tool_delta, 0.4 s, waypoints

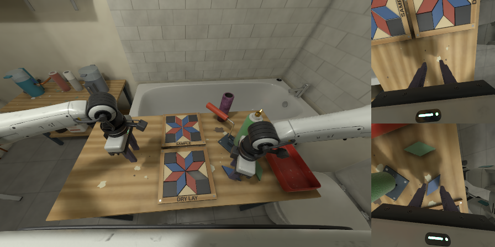R 200 526 184, 0 100 0, -36 0 -93, 46. L -211 472 233, -1 100 0, 7 0 -100, 42. Base. Head 0 50. Camera 565, 0 77 64, 100 0 0

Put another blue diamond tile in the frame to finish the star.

R500499517500500500487 L500500500 E500499
